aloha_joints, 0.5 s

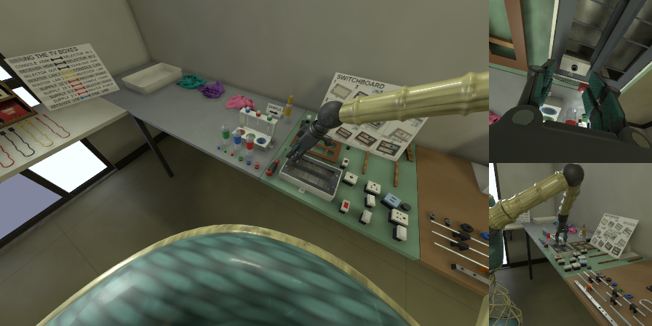R joints 125 31 45 117 -68 -39 -9, 662 -35 72, 8 30 -95, -97 25 -1, 56. Torso joints 579. Base. Camera 123 23 602, 60 20 -77, 31 -95 0
[2.178, 0.547, 0.789, 2.045, -1.194, -0.678, -0.163, 0.50, 0.579, 0.000, 0.000, 0.000]

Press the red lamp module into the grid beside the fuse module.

[2.256, 0.613, 0.740, 2.135, -1.213, -0.734, -0.157, 0.50, 0.579, 0.000, 0.000, 0.000]
